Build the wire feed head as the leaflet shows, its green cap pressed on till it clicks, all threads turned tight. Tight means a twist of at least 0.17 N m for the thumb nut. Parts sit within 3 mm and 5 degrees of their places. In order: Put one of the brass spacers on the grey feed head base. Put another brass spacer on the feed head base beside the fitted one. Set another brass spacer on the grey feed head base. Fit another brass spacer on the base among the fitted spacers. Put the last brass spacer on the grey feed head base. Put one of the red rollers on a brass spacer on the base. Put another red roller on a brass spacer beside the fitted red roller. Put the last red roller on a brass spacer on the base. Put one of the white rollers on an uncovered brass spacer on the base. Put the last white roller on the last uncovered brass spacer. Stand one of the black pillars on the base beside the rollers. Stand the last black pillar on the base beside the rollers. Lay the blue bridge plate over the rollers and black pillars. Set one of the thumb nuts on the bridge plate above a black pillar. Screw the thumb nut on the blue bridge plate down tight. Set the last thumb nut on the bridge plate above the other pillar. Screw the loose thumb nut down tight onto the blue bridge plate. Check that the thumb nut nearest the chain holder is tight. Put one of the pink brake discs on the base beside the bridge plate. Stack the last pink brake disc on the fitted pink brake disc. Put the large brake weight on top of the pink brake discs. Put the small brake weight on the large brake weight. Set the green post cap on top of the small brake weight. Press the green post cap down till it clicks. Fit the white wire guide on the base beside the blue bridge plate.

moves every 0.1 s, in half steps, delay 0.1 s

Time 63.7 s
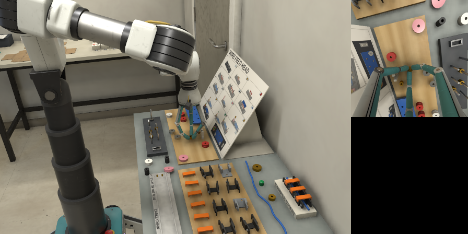C529 R507669520500600500418500557008t500491698i510506699m491505699e495558438

R403456531498522501500
R389470535498524501500
R383484537498526501500
R389490535500524500500i486491494m513495495
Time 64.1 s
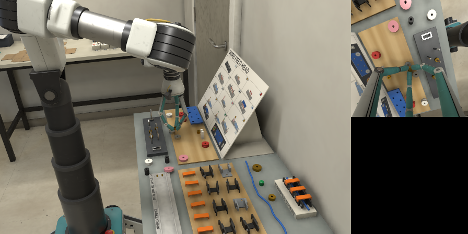C529 R489662526500600500428501569008t500491698i510506699m491505699e495559440

R408500529501520502500
R433508521501514502500
R461508511e498512512
hold
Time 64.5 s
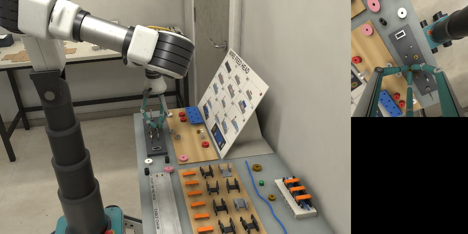C529 R476662530500600500435500576008t500491698i511505699m491506699e495563444

hold
hold
hold
R503498501
R503500501
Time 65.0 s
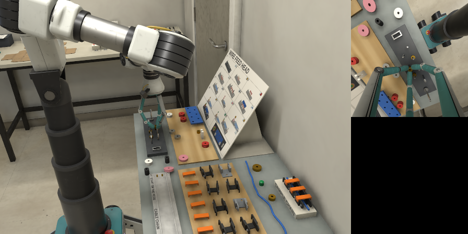C529 R475663530500600500435500576008t500491698i511505699m491506699e495563445

R503504501
R500508500
R498510501
R498510501
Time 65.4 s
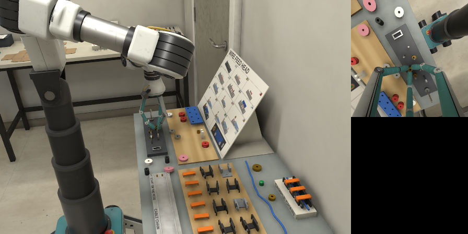C529 R476664530500600500435500576008t500491698i511505699m491506699e494564445

R498510501i485493494m512493495
R498512501
R496512502
R496512502
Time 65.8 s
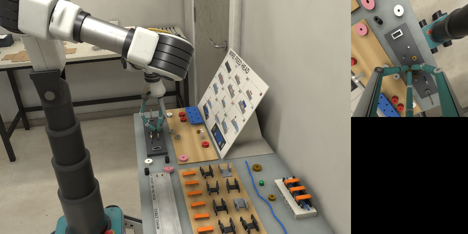C529 R476666530500600500435500576008t500491698i510506699m491505699e494565445

R498512501
R499512503
R499512503
R499510503
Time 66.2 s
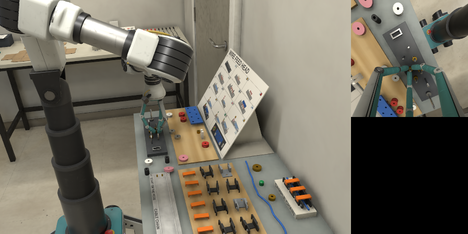C529 R476668530500600500435500576008t500491698i510506699m491505699e494566445

R498510501
R498510501
hold
hold
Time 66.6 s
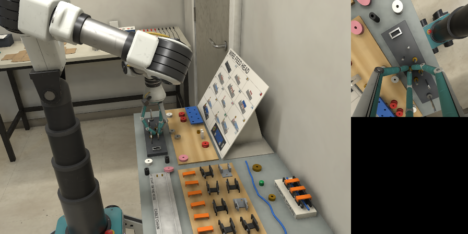C529 R476670530500600500435500576008t500491698i510506699m491505699e493568445

hold
R498500501500502500500t500506498i489493495m510496496
Rt500502500i496498499m503499499
Rt500499500i501500500m499500500
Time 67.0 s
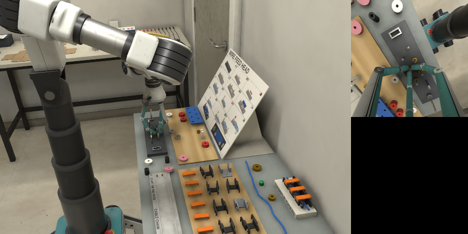C529 R476671530500600500436500576009t500491699i511506699m491505699e493568445

R496498502499502498500t500499500i501501500m499500500
R496496502t500498499i502501500m499501500
R497490503t500498500i502501500m498501500
R499472503500498500500t500494500i504503500m495503500
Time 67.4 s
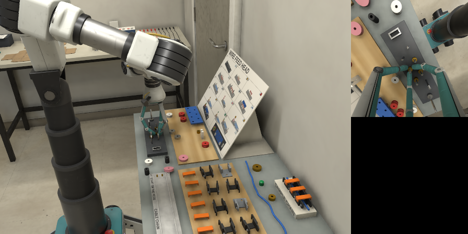C529 R475670530500600500436500577013t500488698i513507699m489506699e493568445

R503452503500496500500t500494501i503502500
R528444504500490500500
R557446507500486500500t500498500i501500500
R591464510500482500500t500499500
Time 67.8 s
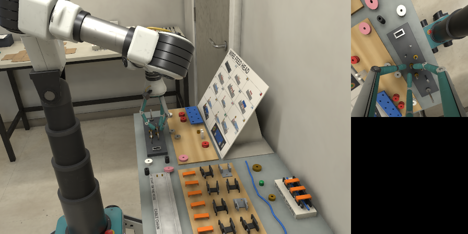C529 R478663530500600500433500575023t500482699i516509699m484509699e494564445

R613480512500478500500t500499500
R625492514500476500500e512462514
R626498513500476500500
R620512513499478498500
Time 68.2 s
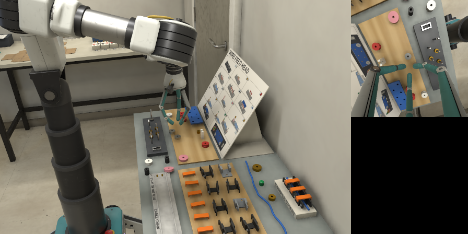C529 R498660532500600500424500565024t500481699i516509699m484509699e497557445

R604526511499480498500
R568540509499486498500
R534546503499492498500
R510534503501496497500
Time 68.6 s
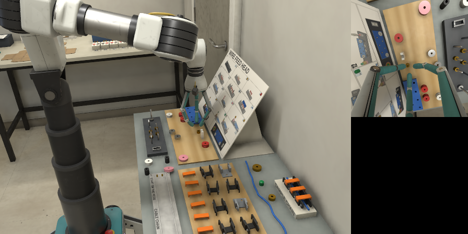C529 R515666533499600499417500556024t500481699i516509699m484509699e498557451

R500518500
hold
hold
hold
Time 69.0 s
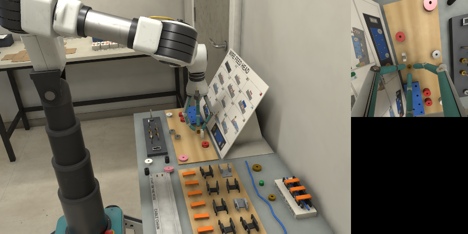C529 R516669533500600500417500556024t500481699i516509699m484509699e497559451

R498504501
R499510503
R499518503
R497520503
R496518502
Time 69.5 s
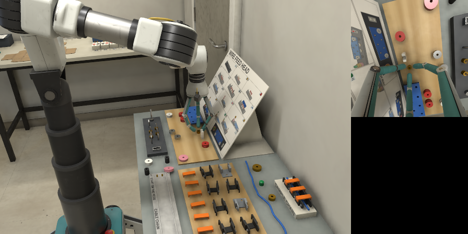C529 R516671533500600500417500556024t500481699i516509699m484509699e497560452

R496512502
hold
hold
R498500501
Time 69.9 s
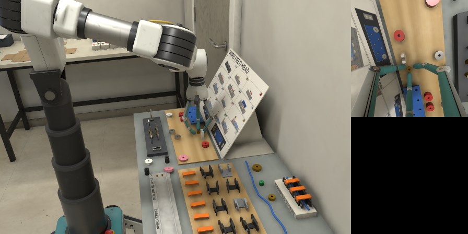C529 R516673533500600500417500556024t500481699i516509699m484509699e496561452

hold
Rm499501500
Rt500502500i498499500m502499500
Rt500504500i496498500m503498500
Rt500504500
Rt500504500i497498500m503498500
Rt500504500i497498500m503498500
Rt500504500i497498500m503498500
